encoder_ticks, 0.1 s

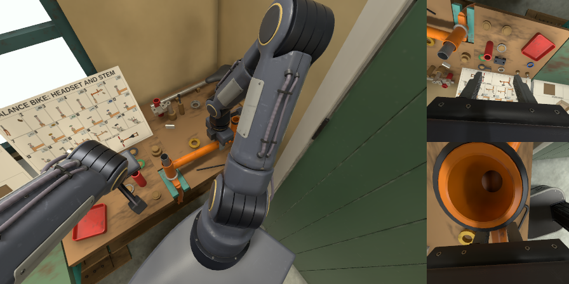R joints 57 18 16 126 -43 29 -78, 268 -412 838, 0 0 -100, -95 30 0, 28. L joints -72 27 -17 114 -32 43 68, 339 -72 1022, 42 -7 -90, 16 99 0, 59. Torso joints 512. Base. Camera 15 -57 1513, 34 -43 -84, -78 -62 0
2696,2254,2225,3484,1555,2382,1156,28,1231,2355,1857,3345,1679,2538,2817,59,512,0,0,2048

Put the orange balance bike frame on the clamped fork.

2697,2254,2227,3483,1558,2384,1154,40,1231,2356,1857,3345,1680,2538,2817,59,512,0,0,2048
